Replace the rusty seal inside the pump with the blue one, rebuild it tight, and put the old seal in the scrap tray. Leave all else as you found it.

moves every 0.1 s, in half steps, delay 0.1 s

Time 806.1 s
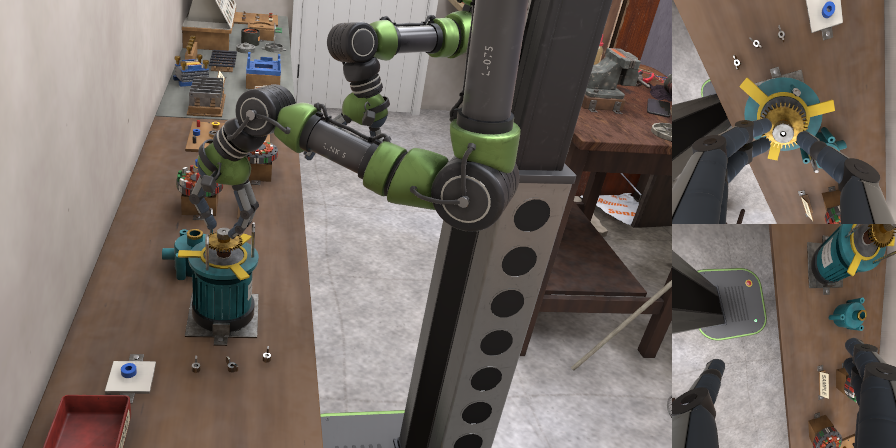C530 R517641552474595485405472490126t500425646i512574647m488574647e588575603 L465651498500600500404500527028t500522645i512478647m488478646e559600455

hold
hold
hold
hold
hold
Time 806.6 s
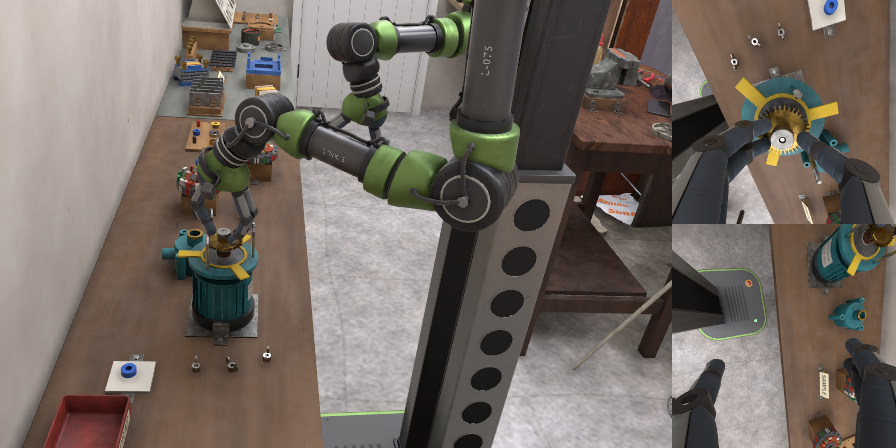C530 R517641552474595485405472490126t500425646i512574647m488574647e588575603 L465654498500600500404500527027t500522645i512478647m488479647e559600455

Lm500499501
L503502500
hold
Lm500499500
Lm500498500
hold
L500500500
Lt500496500i500506499m500504500
Lm500505500
Lt500496500i500506500
Lt500496500i500505500m500505500
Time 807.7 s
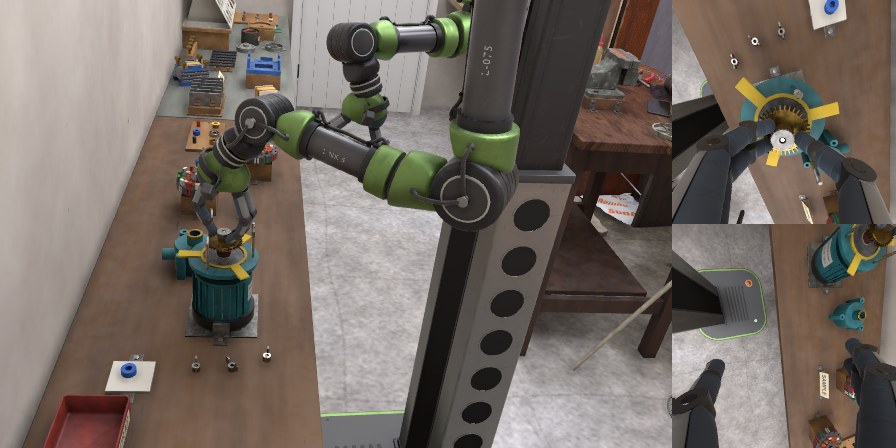C530 R517641552474595485405472490126t500425646i512574647m488574647e588575603 L465654498500600500404500527020t500519645i512483646m488482647e559600455

Lt500501500i500499500m500505500
Lt500495498i500505498m500504498
Lt500481492i500515494m500514494
Lt500475488i500520492m500518492
Lm500518492
hold
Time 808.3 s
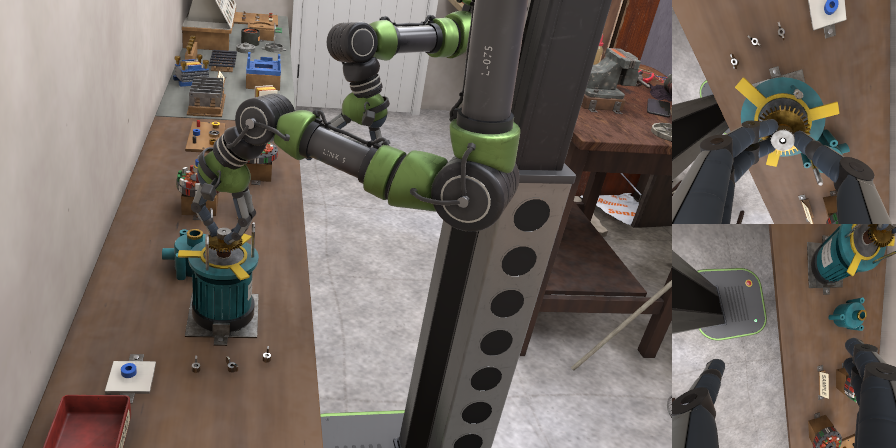C530 R517641552474595485405472490126t500425646i512574647m488574647e588575603 L465654498500600500404500527015t500517644i512485646m488485646e559600455

Lm500519492
Lt500477489i500519492
hold
Lt500476488i500520491m500520491
L503498500500482500500t500475487i500521491m500521490
L503498500500448500500m500522490
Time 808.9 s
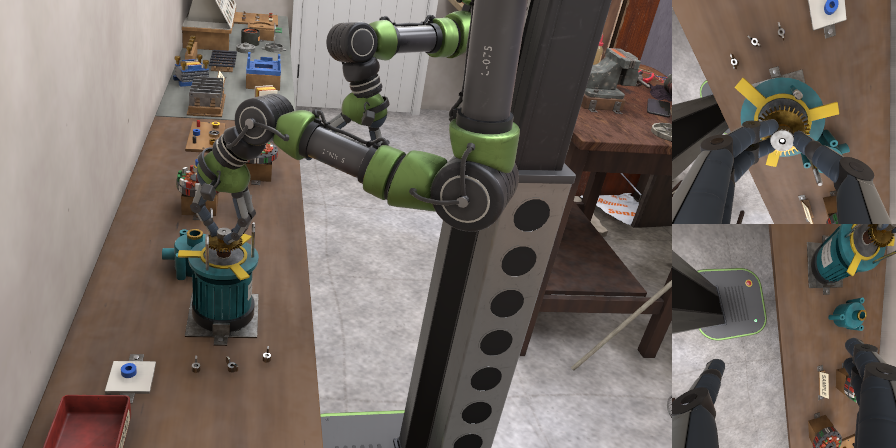C530 R517641552474595485405472490126t500425646i512574647m488574647e588575603 L465654498500600500403500526014t500516644i512486646m488485646e559600455

L501498498500418500500t500474486i500521490
L501498498500404500500t500471484i500523489m500524488
L501498498499400502500t500469482i500525488m500526487
L503498500499398502500
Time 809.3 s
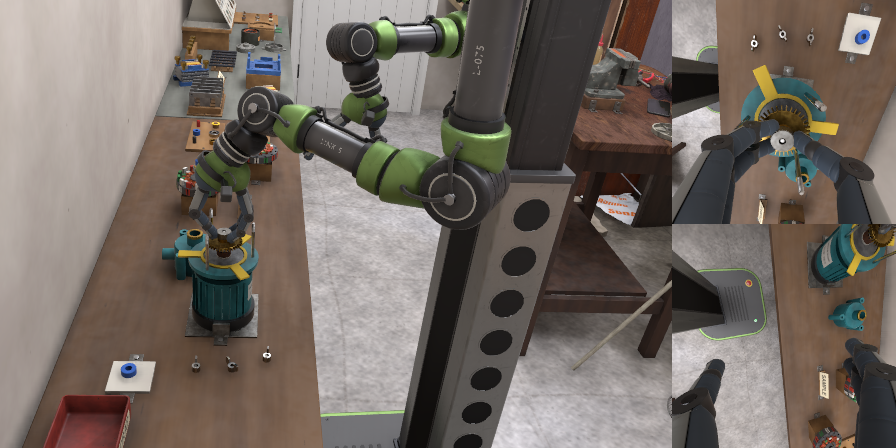C530 R517641552474595485405472490126t500425646i512574647m488574647e588575603 L465654498501600500402501478013t500516644i512486646m488485646e556600456

L503498500499398502500
L501498498499398502500i500524488
L501498498500400500500
L501498498498400499500
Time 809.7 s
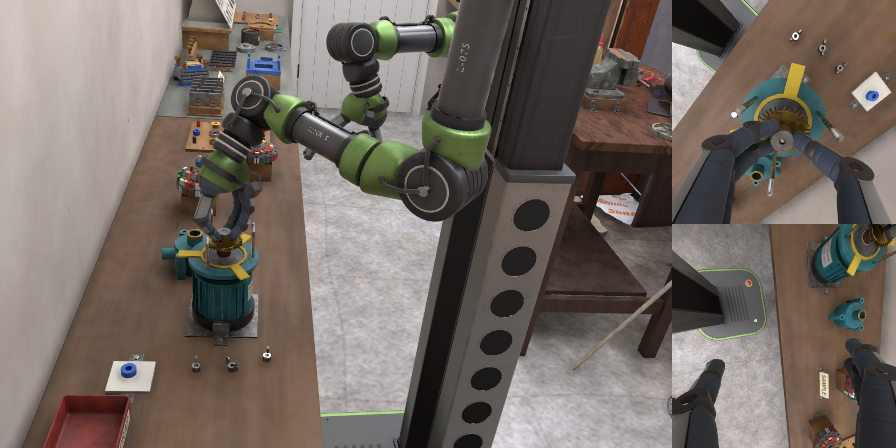C530 R517641552474595485405472490126t500425646i512574647m488574647e588575603 L465654498500600501434500425013t500516644i512487646m488485646e548601460

L500498500498418499500
L500498500497450500500
hold
hold
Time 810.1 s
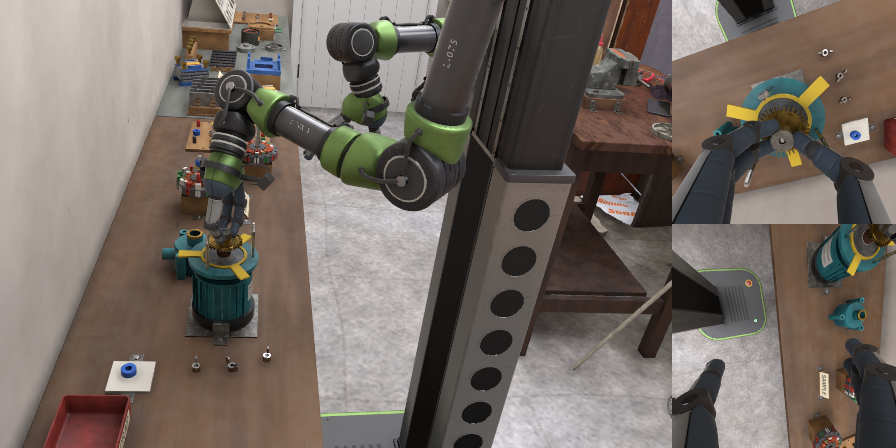C530 R517641552474595485405472490126t500425646i512574647m488574647e588575603 L465654498500600500473500404013t500516644i512486646m488485646e541600465

hold
Lt500476488i500519492m500520491
Lt500492497i500507498m500507498
Lt500501500i500499500m500499500
Lt500502500i500498500m500498500
Lt500502500i500498500m500497500
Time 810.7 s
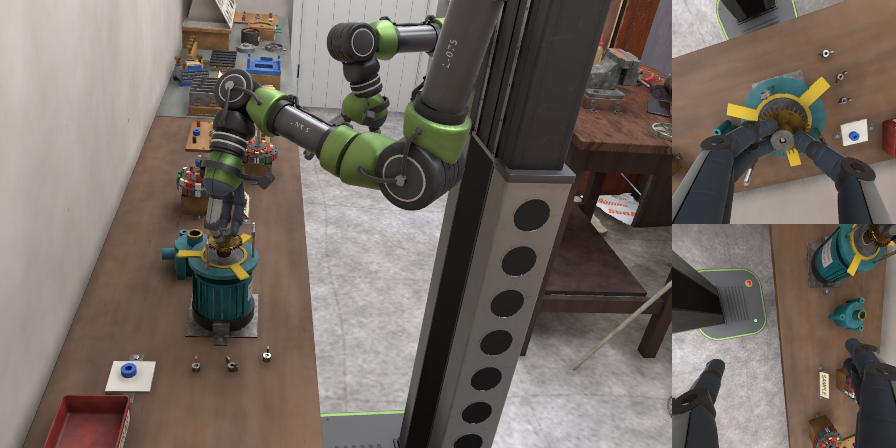C530 R517641552474595485405472490126t500425646i512574647m488574647e588575603 L465654498500600500474500404017t500518644i512484646m488484646e541600466

Lt500503500i500497500m500496500
Lt500513501i500486500m500486500
Lt500521501i500474499m500479500
Lt500526501i500472500m500474500
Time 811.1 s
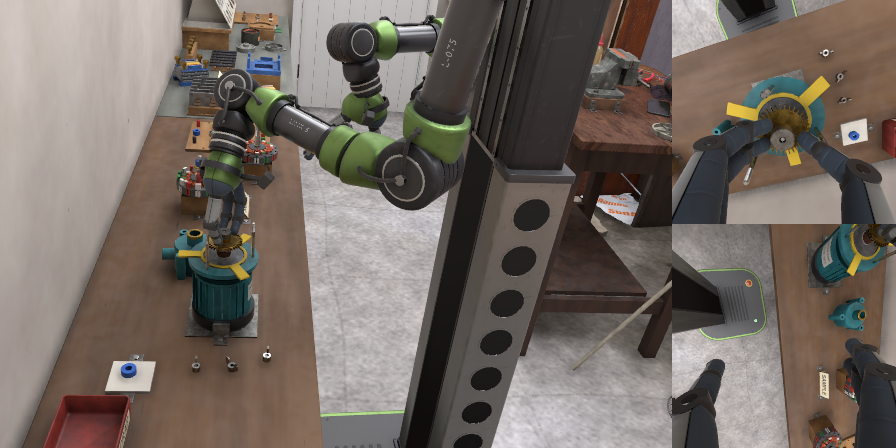C530 R517641552474595485405472490126t500425646i512574647m488574647e588575603 L465654498500600500473500404034t500526645i512476647m488475647e541600466

Lt500533500i500476500m500476500
Lt500533498
L493500493t500529496
Lt500517496
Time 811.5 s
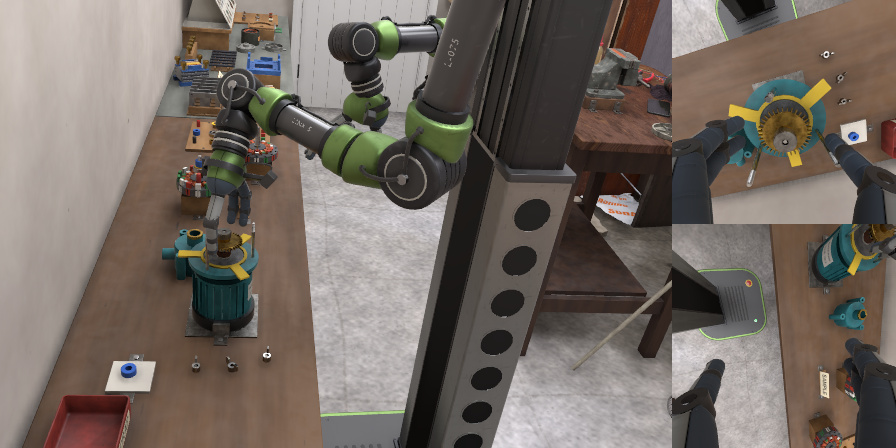C530 R517641552473595485405472490126t500425646i512574647m488574647e588575603 L466654498499600499474499403094t500559645i512448647m488449647e541600466

Lt500497500
Lt500488502
Lt500487503
hold
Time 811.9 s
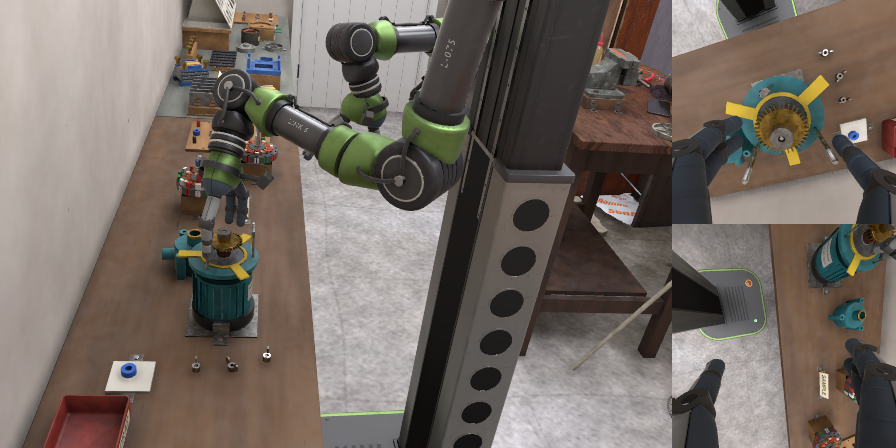C530 R517641552474595485405472490126t500425646i512574647m488574647e588575603 L465654498500600500474500404095t500559644i512447647m488448647e541600466

hold
L501496498t500497500
L501482498t500497500
L500464500t500497500
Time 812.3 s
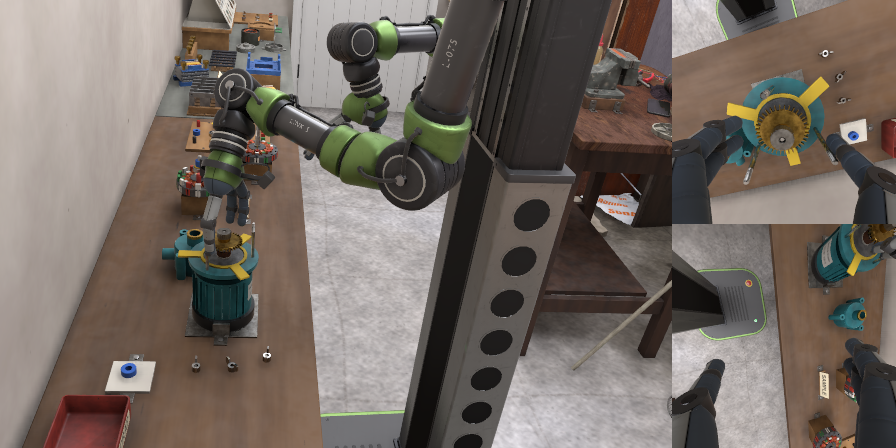C530 R517641552474595485405472490126t500425646i512574647m488574647e588575603 L465653498500600500474500404091t500555646i512447647m488448647e541600466

L500450500
L502448501500502500500
L504456501500512500500
L506468502499522502500
